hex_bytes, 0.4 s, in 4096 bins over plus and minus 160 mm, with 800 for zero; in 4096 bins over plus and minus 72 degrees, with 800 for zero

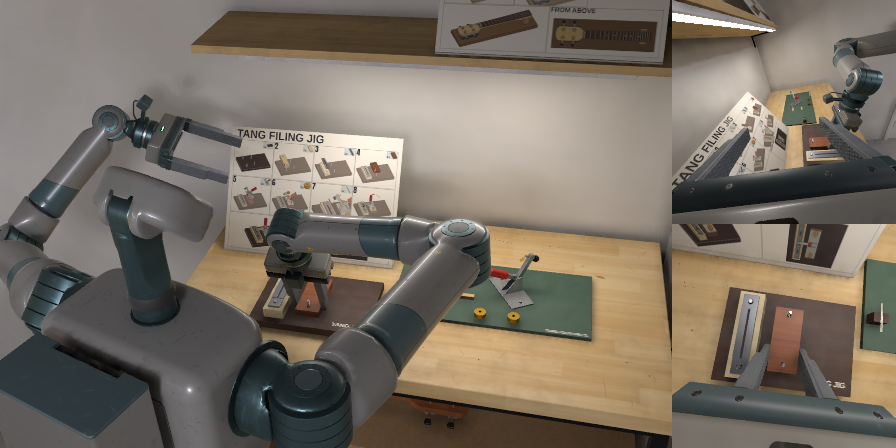R -115 1075 1326, 9 94 33, 96 0 -26, 51. L -274 810 1496, 94 34 -8, -11 8 -99, 128. Base. Camera 1114, -3 55 83, 100 6 0

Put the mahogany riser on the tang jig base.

7FF7FD80C8008008007C5800800800800800800000800800800
